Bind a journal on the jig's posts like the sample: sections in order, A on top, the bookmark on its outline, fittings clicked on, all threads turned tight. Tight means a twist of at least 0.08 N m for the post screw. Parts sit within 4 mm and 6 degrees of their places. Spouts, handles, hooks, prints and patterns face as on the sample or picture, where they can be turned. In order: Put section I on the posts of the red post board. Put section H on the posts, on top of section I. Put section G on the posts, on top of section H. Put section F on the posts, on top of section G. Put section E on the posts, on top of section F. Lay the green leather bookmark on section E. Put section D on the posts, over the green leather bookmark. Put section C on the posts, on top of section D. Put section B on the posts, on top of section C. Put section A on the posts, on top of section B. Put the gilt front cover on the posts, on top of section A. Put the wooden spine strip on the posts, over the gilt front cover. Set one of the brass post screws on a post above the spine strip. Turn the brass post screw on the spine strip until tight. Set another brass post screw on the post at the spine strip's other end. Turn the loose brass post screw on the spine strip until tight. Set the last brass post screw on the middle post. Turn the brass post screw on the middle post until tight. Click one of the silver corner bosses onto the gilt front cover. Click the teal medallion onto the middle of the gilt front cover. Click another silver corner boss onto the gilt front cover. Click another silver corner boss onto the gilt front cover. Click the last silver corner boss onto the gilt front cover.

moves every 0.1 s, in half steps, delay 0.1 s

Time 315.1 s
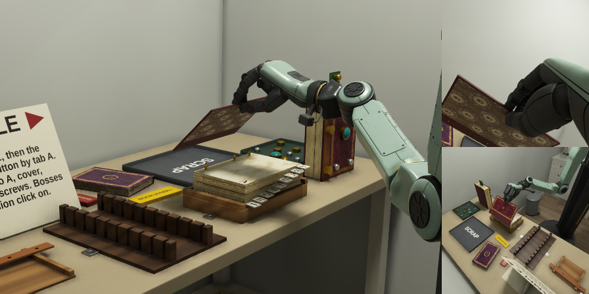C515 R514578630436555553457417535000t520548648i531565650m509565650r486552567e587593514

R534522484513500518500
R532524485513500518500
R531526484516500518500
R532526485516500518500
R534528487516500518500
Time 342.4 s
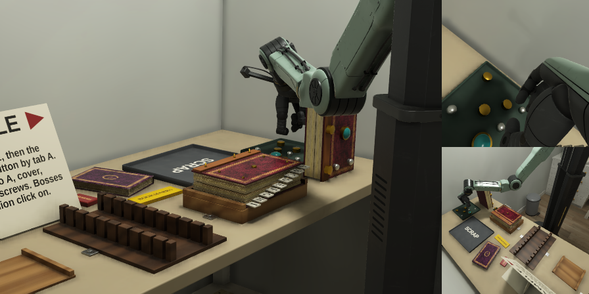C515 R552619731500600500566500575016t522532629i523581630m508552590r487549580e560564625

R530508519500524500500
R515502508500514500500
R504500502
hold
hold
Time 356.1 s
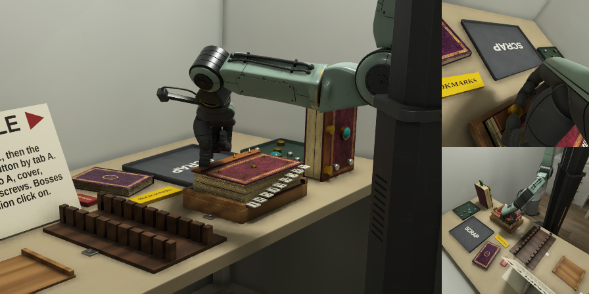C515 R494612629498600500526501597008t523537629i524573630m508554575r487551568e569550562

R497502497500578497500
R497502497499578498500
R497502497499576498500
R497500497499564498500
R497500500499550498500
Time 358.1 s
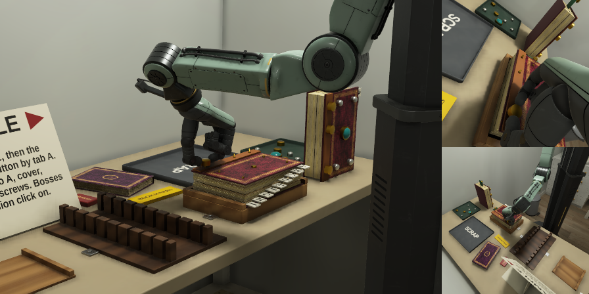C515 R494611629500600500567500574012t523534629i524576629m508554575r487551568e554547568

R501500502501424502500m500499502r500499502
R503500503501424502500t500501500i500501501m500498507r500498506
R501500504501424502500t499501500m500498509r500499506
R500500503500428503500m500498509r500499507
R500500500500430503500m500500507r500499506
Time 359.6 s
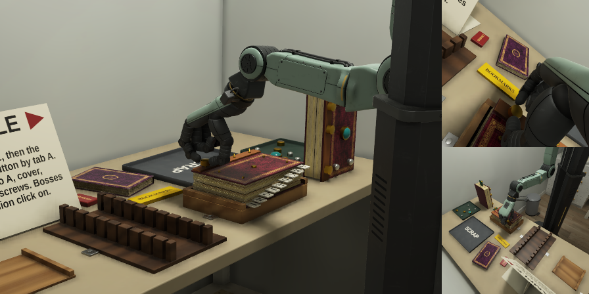C515 R493611630500600500415500553012t522535629i523578630m508552589r487549580e581551556

R498500501500448500500
R498500501500446500500
R500502500499440498500
R498500501499436498500
R498500501500432500500
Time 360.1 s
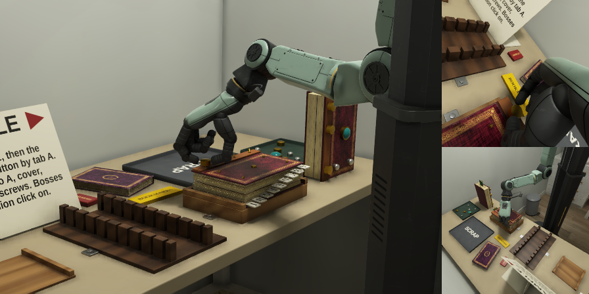C515 R493611630500600500400500501012t522535629i523578630m508552589r487549580e574550566

R497500500500428500500
R499500498499424498500
R499500498499424498500
R499500498499424498500
R499500498500424497500
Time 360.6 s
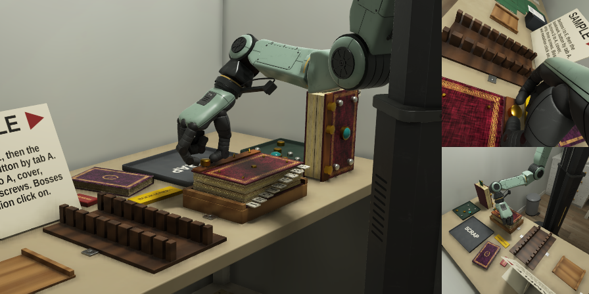C515 R492611630499600500423500436012t522535629i523578630m508552589r487549580e562546583

R499500498500434497500
R500500497499446498500
R502500499499460498500
R500498500500474497500
R499498498500486497500
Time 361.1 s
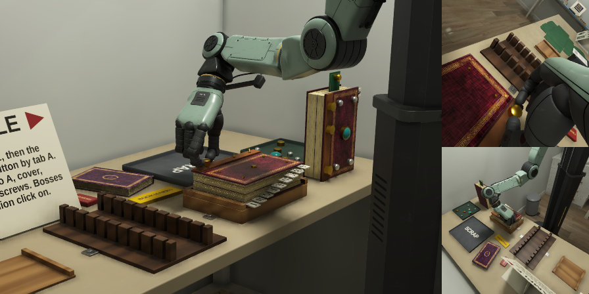C515 R492611630500600500459500409012t522535629i523578630m508552589r487549580e553540592

R502500499
hold
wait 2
R500500500500502503500t500504499i500496500
Rt500505499
R500500500500504500500t500502500i501495501
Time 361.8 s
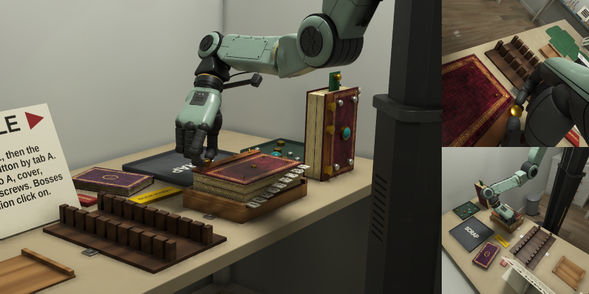C515 R492611629500600500462500408010t522536629i523577630m508552589r487549580e552539593

R499500498500510500500t500498500i501495500
R499500498500518500500t500500499i500499499
R500500500500530500500t500505498i500497498m500500498r500500498
R501502502500544500500t501509496i501495496m500500496r500500496
R501500502500560500500i501494497
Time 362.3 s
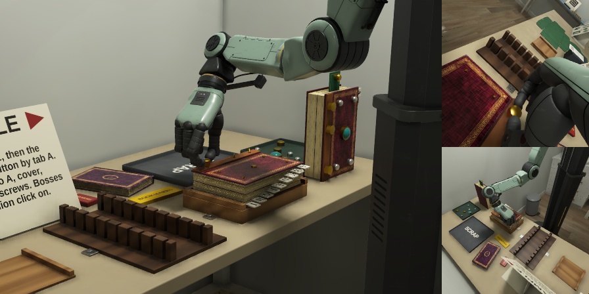C515 R492611629500600500449500414008t522536629i524573630m508552589r487549579e554541591

R501500502500574500500t502509497i501493497m500500496r500500496
R503500500501580502500m500500496r500500497
R503500500501582502500m500500496r500500497
R503500500500580500500m500500496r500501497
R502502499500578500500m500500496r500501497
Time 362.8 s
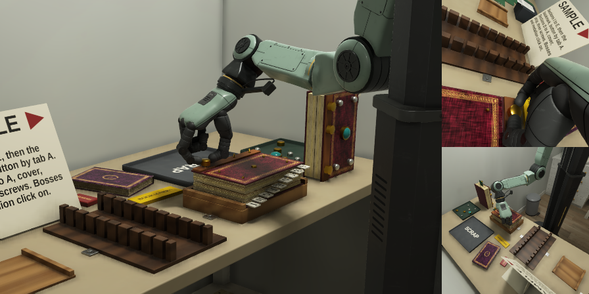C515 R492611630500600500406500466006t522538628i524573630m508553582r487549573e568548575

R502502499503572500500
R502500499503564500500m500500497r500501497
R502502499503558500500
R502502499501556502500m500501498r500501498
R502500499501552502500r500501498
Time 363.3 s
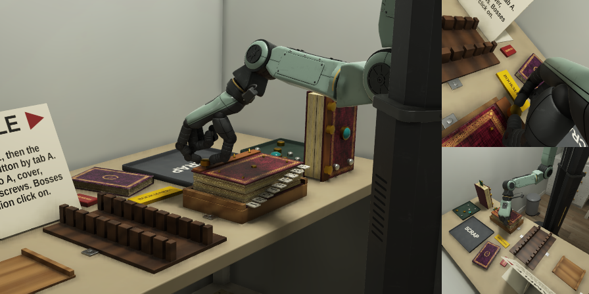C515 R493611630500600500405500530006t522538628i524573630m508553577r487550569e578551560

R500502497502550499500
R500502497502550499500
R500500497500548500500
R500502497500548500500
R500502497502550499500
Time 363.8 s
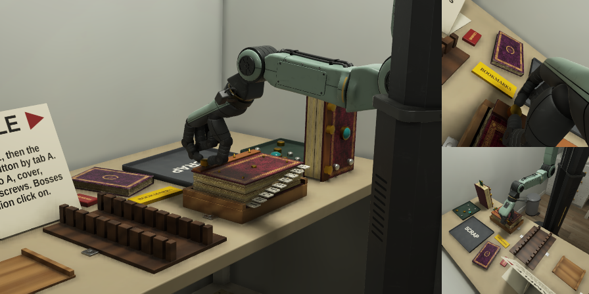C515 R493611630500600499430500571006t522538628i524573630m508554576r487551567e582551555

R500500497502550499500
R499502498502550499500
R499502498502552499500
R500502497500558497500
R500502497499562498500
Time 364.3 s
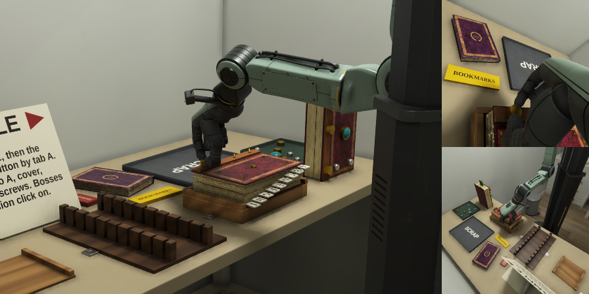C515 R494611630499600500476500597006t522538628i524573630m508554576r487551567e578551557

R499502498499568498500
R499502498500574497500
R497502497500578497500
R497502497499580498500
R499502498499582498500
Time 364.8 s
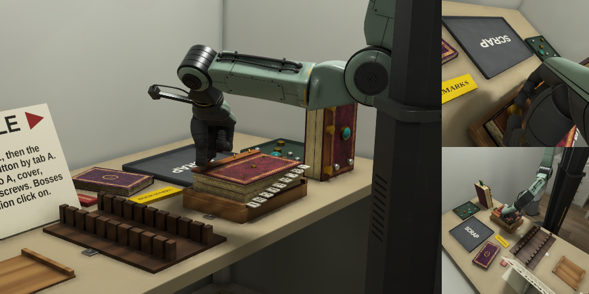C515 R494611629499600500536500593006t522538628i524573630m508554576r487551567e565550563

R497500497497582497500
R497500497497570497500
R497500500497556497500
R500500500499540498500
R500500500499526498500
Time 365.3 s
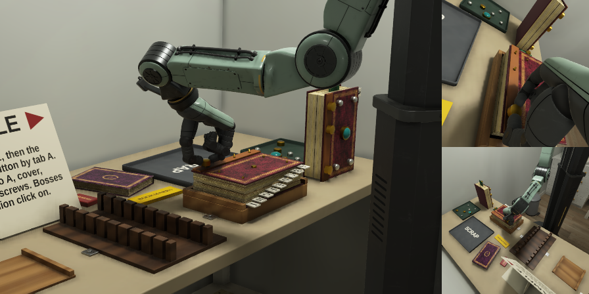C515 R494611629499600500587501550006t522538628i524573630m508554576r487551567e546544572

R500500500499514498500
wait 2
Rt501505498i501495498
Rt500501500i500499500
Rt500499500i500501500
hold
Rt500499500i500501500
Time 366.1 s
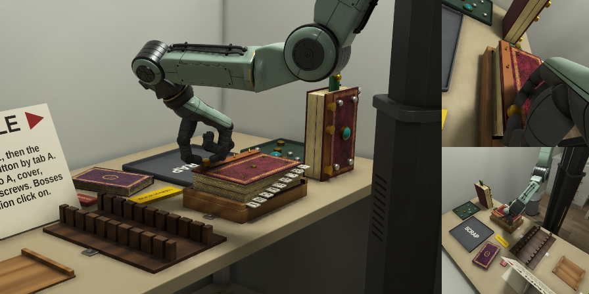C515 R494611628500600500592500538009t522536628i524575630m508554576r487551567e543542575

Rt500499500i500501500
Rt500498500i499502500
Ri500502500
Rt501498500
R500500500500496500500t500499500m500500501r500499501
R500500500500488500500t501500500m500499506r500498506
R500500500500478500500t500501500i500501500m500498509r500499507
R501500502500464500500m500499509r500500508
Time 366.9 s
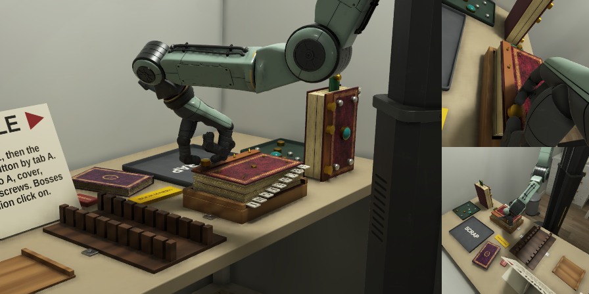C515 R493611629500600500590500544012t522534628i524577630m508553580r487550571e545543573

R503500500500444500500m500500507r500499506
R503500500501430502500r500499505
R501500502501424502500m500500503r500499503
R501500502501422502500
R501500502501424502500
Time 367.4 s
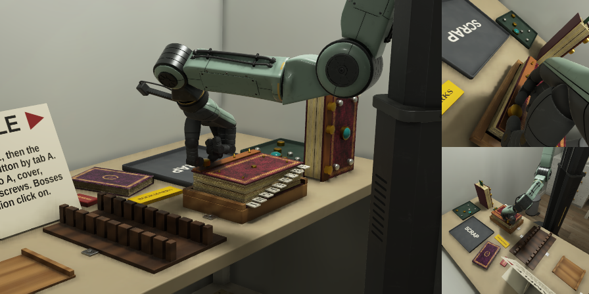C515 R494611629500600499556501583011t522535628i524578630m508552589r487549579e558548566

R501500504501424502500
R500500503501426502500
R501500502501430502500
R501500502501436502500
R498500501501442502500
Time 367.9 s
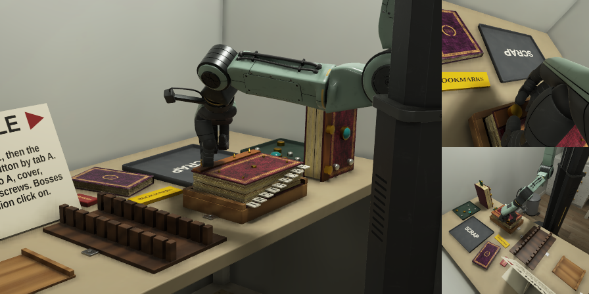C515 R494611630501600500482501598011t522535628i524578630m508552590r487549579e579551557

R498502501500446503500
R497500503500448503500
R500500503501450502500
R500500503500452500500
R498500501498452501500
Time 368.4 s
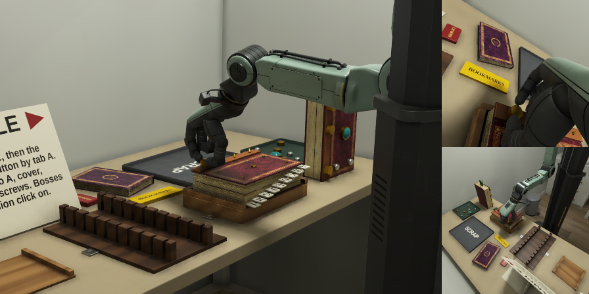C515 R493611630500600500440500580011t522535628i524578630m508552590r487549579e582551555

R498500501498450501500
R498500501500450500500
R498500501500450500500
R500500500500448500500
R498500501500446500500
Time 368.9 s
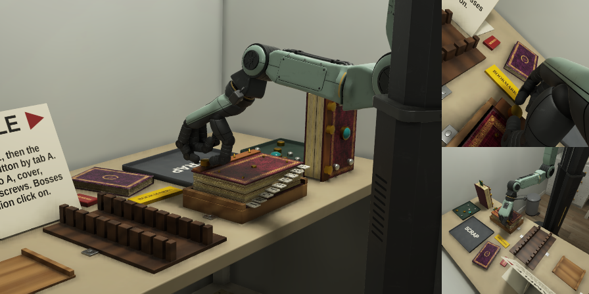C515 R493611630500600500408500539011t522535628i524578630m508552590r487549579e578551559

R499502498500440500500
R497500500500434500500
R498500501499430498500
R498500501499426498500t500500501
R497500500499424498500
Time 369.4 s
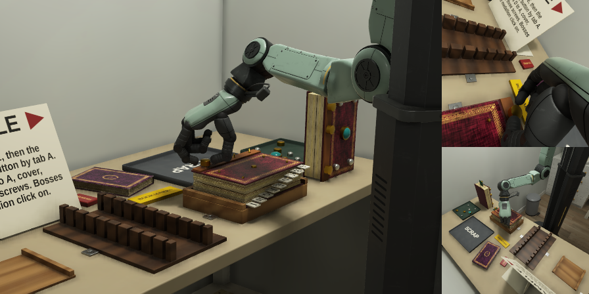C515 R492611630500600501402500479011t522535628i524578630m508552590r487549579e569549573

R499500498499424498500
R499500498499424498500
R500500497499424498500
R500500497499434496500
R500500497499448496500
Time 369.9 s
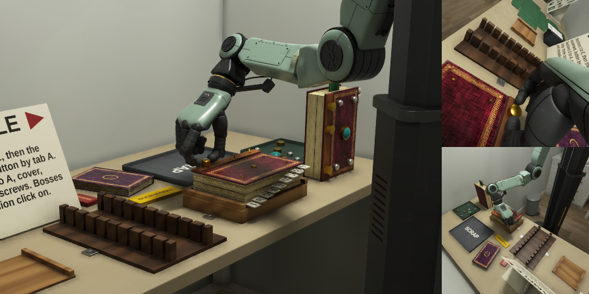C515 R492611630499600501435499424011t522535629i524578630m508552590r487549579e558544587

R500500497499464498500
R500498497500478500500
R500498500500488500500
Rt500500499
hold
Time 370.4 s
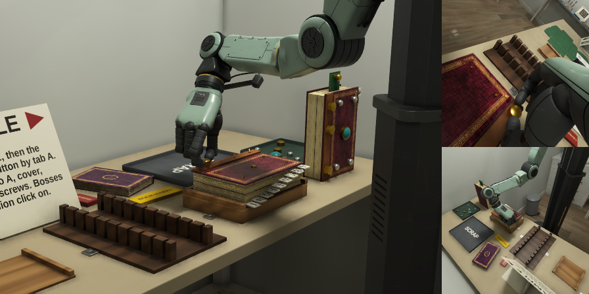C515 R492611629499600500462500407011t522535629i524578630m508552590r487549579e551539593

hold
R500500500502502499500t500503500i500497500
Rt500505500i500495500
R502502499499502498500
R500502500499504498500t500498500i500495500
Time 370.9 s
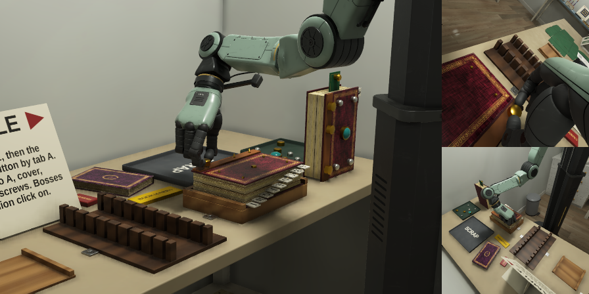C515 R492611629500600500462500408008t522537629i524575631m508552590r487549579e551539593

R500500500500510500500t500500499i500499499
R500500500500518500500t501504498i501496498m500500497r500500498
R500500500500530500500t501509496i501494496m500499496r500500496
R501502502500544500500t501508497i501493497
R501500502501560502500t501509497i501493497m500500496r500500497
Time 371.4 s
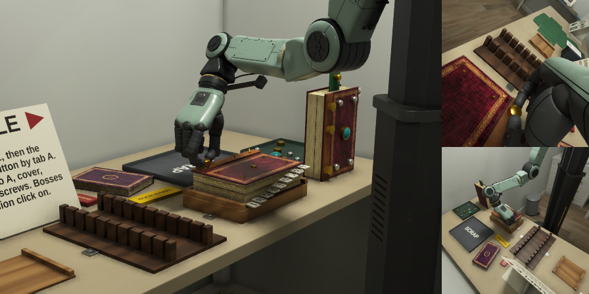C515 R492611630501600500445500417006t522537628i524573630m508551586r487549576e554541591

R503500500501574502500m500500496r500500497
R503500500500580500500m500500496r500500497
R503502500500580500500m500500496r500501497
R503502500501580502500m500500496r500501497
R503502500501578502500
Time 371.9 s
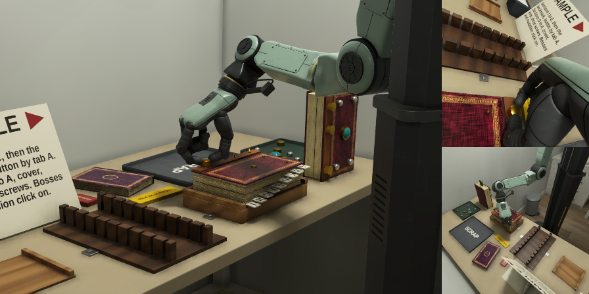C515 R492611630501600499404500473005t521538628i524573630m508551580r487549572e567548575

R502502499503572500500i501492497m500501497r500501497
R502502499503564500500
R502502499500558500500
R502502499500554500500m500502499r500501498
R502502499503552500500
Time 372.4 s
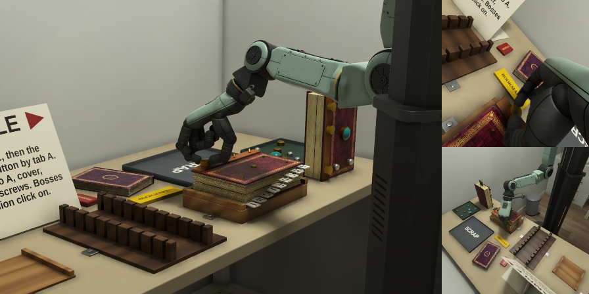C515 R493611630500600499406501535006t521538628i524573630m508553577r487551568e577551560

R502502499503552500500
R502502499502550499500
R502502499500548500500
R502502499500546500500
R502502499502548499500
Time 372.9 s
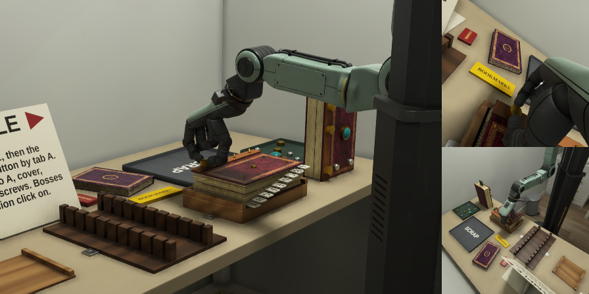C515 R493611630499600499437500577007t521538628i524573630m508554576r487551567e582551555

R500502497502550499500
R500502497500550500500
R500502497499552498500
R500502497499558498500t503508497
R500502497499562498500
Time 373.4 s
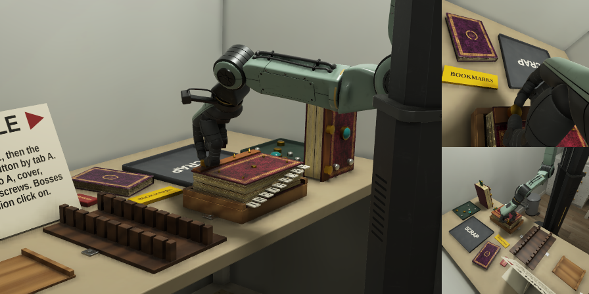C515 R494611630499600500476500597007t521538628i524573630m508554576r487551567e580551556

R500502497500568497500
R499502498500574497500
R497502497499578498500
R497502497499580498500
R497502497499580498500
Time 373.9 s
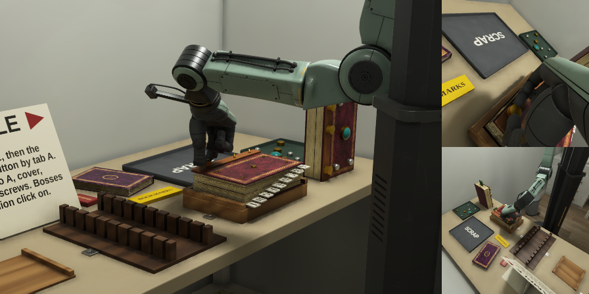C515 R494611629499600500550500586007t522538628i524573630m508554576r487551567e561549565

R497502497499580498500
R499502498499570498500
R497502500496556498500
R497502500496540498500
R499500498497526500500
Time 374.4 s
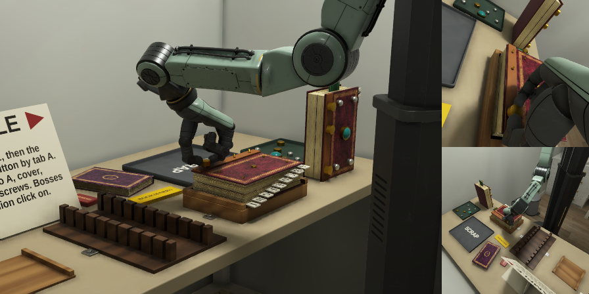C515 R494611629499600501589500546007t522538628i524573630m508554576r487551567e547544572

R500500500497514500500
hold
hold
R500502500500500500500t501505499i501495498
Rt500501500i500499500
Rt500499500i500501500
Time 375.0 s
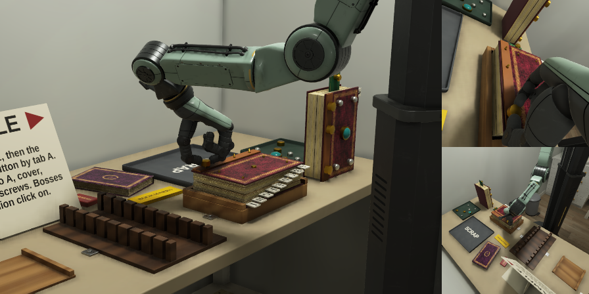C515 R494611628500600500592500538007t522537628i524573630m508554576r487551567e543542574

hold
Rt500499500i500501500
Rt500499500i500501500
Rt500497500i499502499
Rt500497500i499502500
Ri500502500
Rt501500500i500502500m500499505r500498505
Rt500501500m500500507r500498506
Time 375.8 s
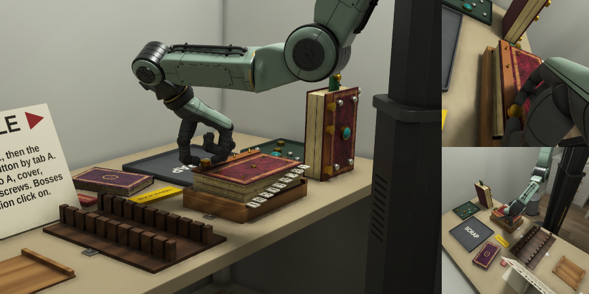C515 R494612628500600500592500538014t522533628i523577630m508554576r487551567e543542574

R500500500500496500500m500500507r500499506
R500500500500488500500m500500507r500499507
R500500500500478500500m500499506r500499506
R501500502500464500500m500499505r500499505
R501500502500444500500
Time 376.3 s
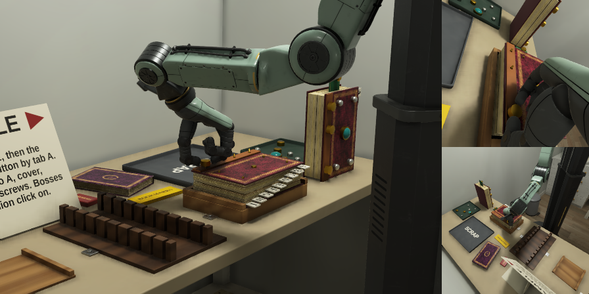C515 R493612629500600500587500550013t522534628i524578630m508553588r487548578e545543573

R501500502500428500500
R504500502501424502500
R504500502501424502500
R501500502501424502500
R500500503501424502500
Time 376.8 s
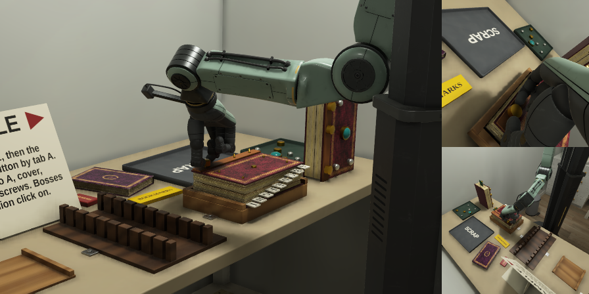C515 R494612629500600499536501593012t522534628i524578630m508553589r487548579e563549564

R500500503501426502500
R500500503501430502500
R500500503500436503500
R498500501500442503500
R498500501501446502500
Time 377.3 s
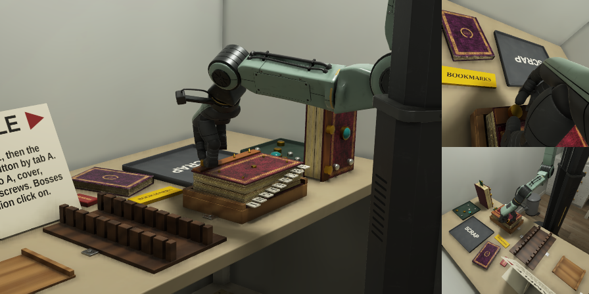C515 R494612630501600499471501596012t522534628i524578630m508553589r487548579e578551557

R498500501501448502500
R501500502498450501500
R500500503498452501500
R498500501501452502500
R498500501501452502500
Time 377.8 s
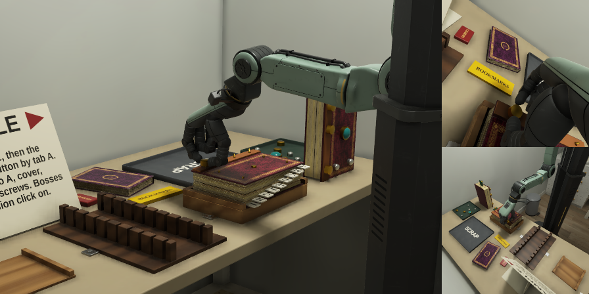C515 R493612630500600500430501571012t522534628i524578630m508553589r487548579e582551555

R498500501500452500500
R498500501500450500500
R500500500500448500500
R498500501500446500500
R497502500499442498500
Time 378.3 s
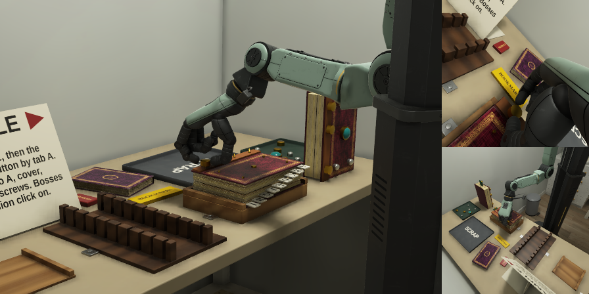C515 R493612630500600501405500530012t522534628i524578630m508553589r487548579e579551558

R497500500499436498500
R498500501499430498500
R500500500499426498500
R499500498499424498500
R499500498499424498500
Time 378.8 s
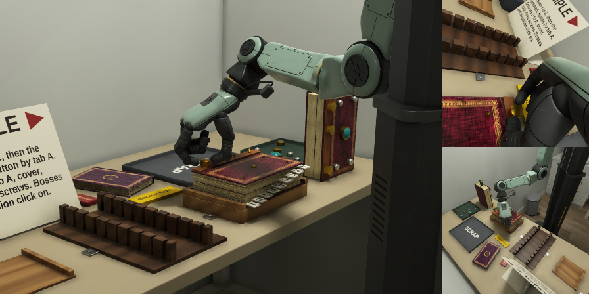C515 R492612630500600501408500460012t522534628i524578630m508553589r487548579e567548576

R499500498499424498500
R499500498499424498500
R499500498499434498500
R500498497499446498500
R500498497499462498500
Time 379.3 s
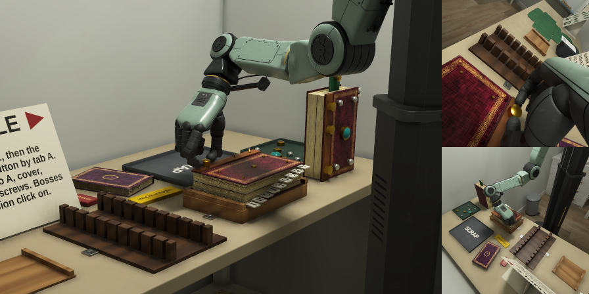C515 R492612630499600500447500415012t522534628i524578630m508553589r487548579e556542589

R499500498500476497500
R500500500500488497500
R502500499500496500500
hold
hold
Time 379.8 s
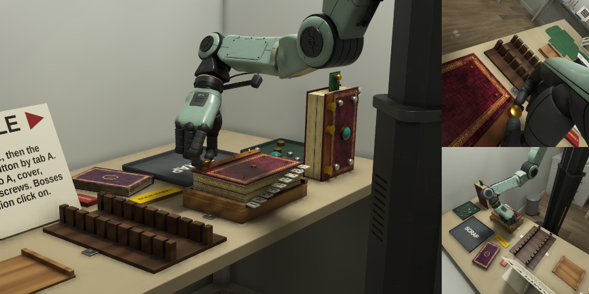C515 R492612629500600500462500408012t522534628i524578630m508553589r487548579e551539593

Rt500501500
Rt500504500i500496500
R501500502t500505500
Rt500499500i500496500
R500500500t500498500i500495500
Rt500501499i500498499
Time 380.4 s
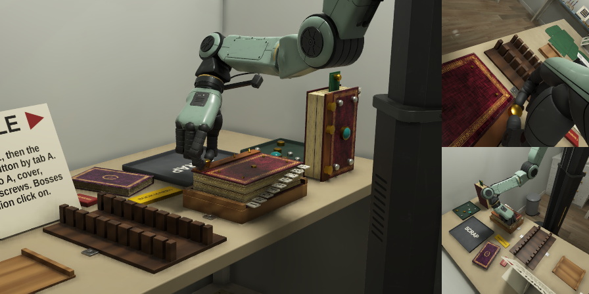C515 R492612629500600500462500408009t522536629i524575630m508553589r487548579e551539593

Rt501506498i501496498m500500497r500501497
Rt501509497i501493496m500500496r500500496
hold
R500500500500502500500t501508498i502492497m500500496r500500497
R500498500500504500500m500500496r500500497
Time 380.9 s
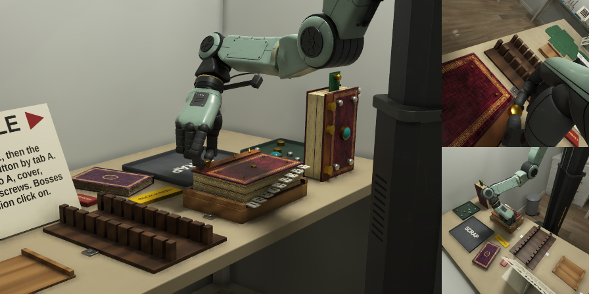C515 R492612629500600500462500408007t522537628i524573630m508553586r487548576e551539593

R500498500500508500500t501508497m500500496r500500497
R500500500500516500500m500500496r500501497
R501500502500528500500m500500496r500501497
R501500502500540500500
R501500502500556500500m500500497r500501497
